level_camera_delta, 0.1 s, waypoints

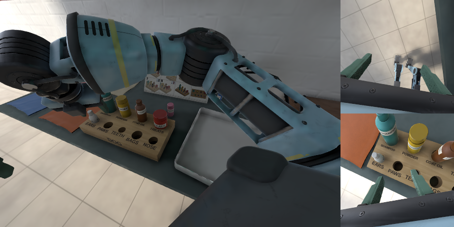R -252 245 291, -12 88 46, 97 1 24, 60. L -363 223 55, 0 100 0, 81 0 58, 110. Base. Head -35 41. Camera 403, 0 66 75, 100 0 0

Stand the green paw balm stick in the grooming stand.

R528497490499503499500 L500500500 B500500500 E501500
